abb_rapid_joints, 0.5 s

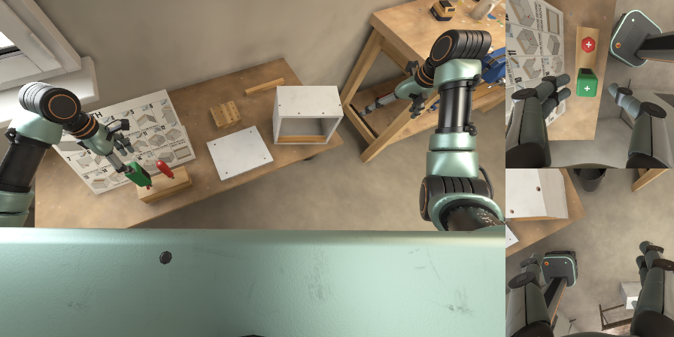R joints 31 31 86 30 -110 87, 559 -426 295, 12 0 -99, 2 -100 0, 126, tips 0 -79 143, 12 78 144, -12 78 145. L joints 1 50 116 61 -106 49, 397 371 268, -2 -12 -99, -90 -44 8, 56, tips 0 37 145, 12 -36 146, -12 -36 146. Torso joints 841. Base. Camera 114 1 820, 42 0 -91, 1 -100 0
T_ROB_R: MoveAbsJ [30.6,30.6,86.0,29.9,-110.1,86.8], vmax, fine, tool0;
T_ROB_R: g_MoveTo 126.1;
T_ROB_R: Set_thumb [0.0,-78.9,143.3];
T_ROB_R: Set_index [11.5,78.4,144.1];
T_ROB_R: Set_middle [-11.5,78.3,144.6];
T_ROB_L: MoveAbsJ [1.2,49.9,115.6,60.6,-105.9,48.5], vmax, fine, tool0;
T_ROB_L: g_MoveTo 56.4;
T_ROB_L: Set_thumb [0.0,37.2,145.3];
T_ROB_L: Set_index [11.5,-36.2,146.3];
T_ROB_L: Set_middle [-11.5,-36.4,146.3];
Set_torso [841.2];
Set_base [0.0,0.0,0.0];

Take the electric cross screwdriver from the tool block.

T_ROB_R: Set_thumb [0.0,-78.6,143.3];
T_ROB_R: Set_index [11.5,77.9,144.7];
T_ROB_R: Set_middle [-11.5,77.8,144.6];
T_ROB_L: MoveAbsJ [-2.4,50.3,118.5,53.3,-105.2,46.1], vmax, fine, tool0;
T_ROB_L: g_MoveTo 57.0;
T_ROB_L: Set_thumb [0.0,37.2,145.2];
T_ROB_L: Set_index [11.5,-36.5,146.3];
T_ROB_L: Set_middle [-11.5,-36.8,146.3];
